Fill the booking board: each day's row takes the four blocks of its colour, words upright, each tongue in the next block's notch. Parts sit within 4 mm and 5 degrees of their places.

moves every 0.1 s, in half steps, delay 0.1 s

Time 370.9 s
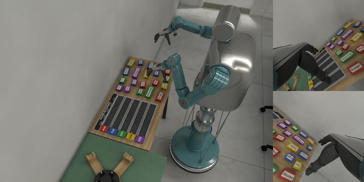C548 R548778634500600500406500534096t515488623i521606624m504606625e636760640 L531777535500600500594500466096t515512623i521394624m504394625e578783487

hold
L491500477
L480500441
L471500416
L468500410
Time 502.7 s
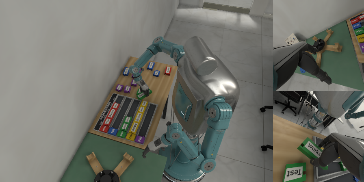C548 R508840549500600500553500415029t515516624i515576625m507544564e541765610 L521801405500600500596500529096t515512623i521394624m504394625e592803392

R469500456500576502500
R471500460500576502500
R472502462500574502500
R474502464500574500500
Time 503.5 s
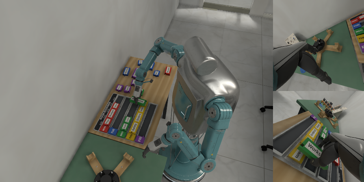C548 R497841532501600500449501414029t515516624i515576625m507544563e546771609 L521801405500600500596500529096t515512623i521394624m504394625e592803392

R476504470500578502500
R478504473500578502500
R478504475500576500500
R480504473502576500500
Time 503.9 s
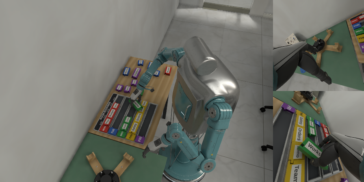C548 R492842527500600500415500447029t515516624i515576625m507544563e552787601 L521801405500600500596500529096t515512623i521394624m504394625e592803392

R480506473502576500500
R482508475502574500500
R485508477502570500500
R487506479502560500500
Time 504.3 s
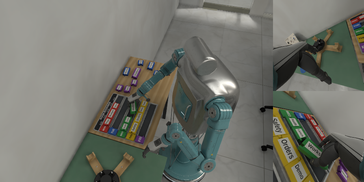C548 R488843521500600499400500499029t515516624i515576625m507544563e556805580 L521801405500600500596500529096t515512623i521394624m504394625e592803392

R491504483500542500500
R495504490500526498500
hold
hold
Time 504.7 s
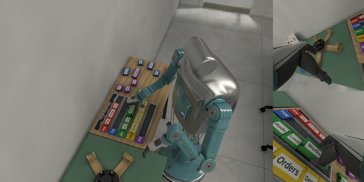C548 R486844518500600499405500532029t515516624i515576625m507544563e556811565 L521801405500600500596500529096t515512623i521394624m504394625e592803392

hold
R500500500
R500502502
R498506502
R498510502
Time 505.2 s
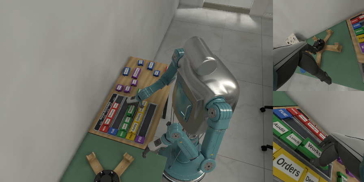C548 R486844518500600500405500533029t515516624i515576625m507544563e556811565 L521801405500600500596500529096t515512623i521394624m504394625e592803392

R500510500e496498506
R502512500
R500512500
R500512500
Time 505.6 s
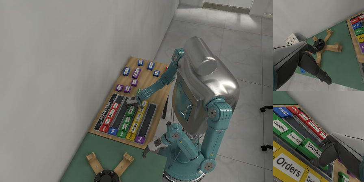C548 R486847518500600500405500533029t515516624i515576625m507544563e556811566 L521801405500600500596500529096t515512623i521394624m504394625e592803392

R500510498
R500512498
R500512498
R500512500
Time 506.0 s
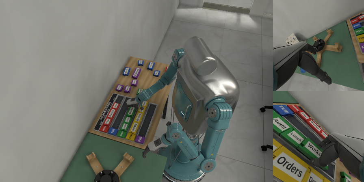C548 R486849518500600500405500533029t515516624i515576625m507544563e556811565 L521801405500600500596500529096t515512623i521394624m504394625e592803392

R500510500
R500508500
hold
Rt500516497m500501499
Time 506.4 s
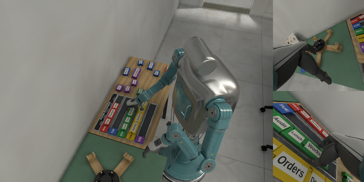C548 R485851518500600500405500533029t515516624i515576625m507544563e557811565 L521801405500600500596500529096t515512623i521394624m504394625e592803392

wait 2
Rt500511498i501489498
Rt500503500i500497500
Rt500499500i500501500
Rt500499500i500502500
Rt500499500i500502500
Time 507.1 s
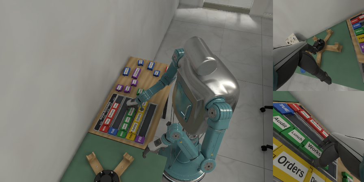C548 R486851518500600500405500533031t514514624i515576625m507545562e557811565 L521801405500600500596500529096t515512623i521394624m504394625e592803392

R500502500t500498500i500503500
Rt500498500i500504500
Rt500498500
R500496500i500503500
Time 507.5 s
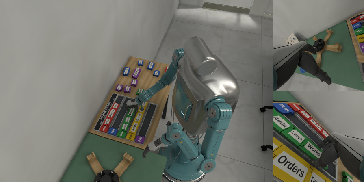C548 R486851518500600500405500533034t514513624i515579625m507545562e557811565 L521801405500600500596500529096t515512623i521394624m504394625e592803392

R500476500
R500458500500496500500i501500500
R500464504500484500500t501500500m500499505
R503480510500468500500t501501500m500499506
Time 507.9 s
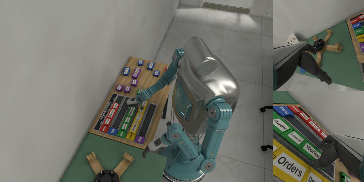C548 R486846518500600500405500530037t514512624i515581625m507545563e556810567 L521801405500600500596500529096t515512623i521394624m504394625e592803392

R507488518500448500500m500500506
R508486525500432500500t500501500i499500500m500500506
R508486527500426500500m500500505e483434609
R508488527500424498500m500499505
